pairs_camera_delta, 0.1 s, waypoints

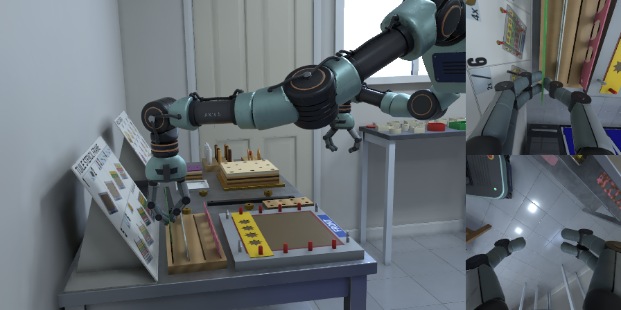R 410 -13 1676, 4 98 20, -75 -10 66, 51, tips 0 -35 131, 12 33 132, -12 33 132. L -145 139 1020, 2 96 28, 99 -7 16, 0, tips 0 6 145, 12 -7 146, -12 -7 146. Base. Camera 450, -3 -98 -20

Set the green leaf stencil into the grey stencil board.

R: position x=+1 y=-1 z=+0 rotation rx=+0.9 ry=-0.1 rz=+0.2 thumb thumb_x=+0 thumb_y=+0 thumb_z=+0 index index_x=+0 index_y=+0 index_z=+0 middle middle_x=+0 middle_y=+0 middle_z=+0 | L: position x=-2 y=-55 z=-11 rotation rx=+0.1 ry=+0.1 rz=-0.2 thumb thumb_x=+0 thumb_y=-21 thumb_z=-12 index index_x=+0 index_y=+16 index_z=-8 middle middle_x=+0 middle_y=+17 middle_z=-9 | base forward=+0 left=+0 turn_left=-0.1
